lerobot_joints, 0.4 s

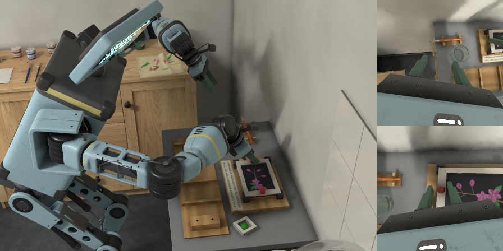R joints 116 27 -88 89 -119 63 46, 667 -77 61, 53 22 -82, 36 -93 -1, 35. L joints 134 55 -88 124 -107 78 61, 535 213 184, 55 -10 -83, -17 -99 0, 60. Torso joints 340. Base. Camera 497 -1400 1160, -3 81 -58, 100 1 -4
{"right_j1.pos": 115.7, "right_j2.pos": 27.2, "right_j3.pos": -88.2, "right_j4.pos": 88.6, "right_j5.pos": -119.4, "right_j6.pos": 62.6, "right_j7.pos": 46.5, "right_grip.pos": 31, "left_j1.pos": 133.6, "left_j2.pos": 55.3, "left_j3.pos": -87.9, "left_j4.pos": 123.6, "left_j5.pos": -107.0, "left_j6.pos": 78.4, "left_j7.pos": 60.8, "left_grip.pos": 55, "t1.pos": 339.8, "forward.pos": 0.0, "left.pos": 0.0, "turn_left.pos": 0.0}

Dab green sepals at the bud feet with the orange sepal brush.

{"right_j1.pos": 116.2, "right_j2.pos": 27.3, "right_j3.pos": -87.9, "right_j4.pos": 88.7, "right_j5.pos": -118.7, "right_j6.pos": 63.3, "right_j7.pos": 46.2, "right_grip.pos": 31, "left_j1.pos": 133.6, "left_j2.pos": 55.3, "left_j3.pos": -87.9, "left_j4.pos": 123.7, "left_j5.pos": -107.0, "left_j6.pos": 78.4, "left_j7.pos": 60.8, "left_grip.pos": 55, "t1.pos": 339.7, "forward.pos": 0.0, "left.pos": 0.0, "turn_left.pos": 0.0}
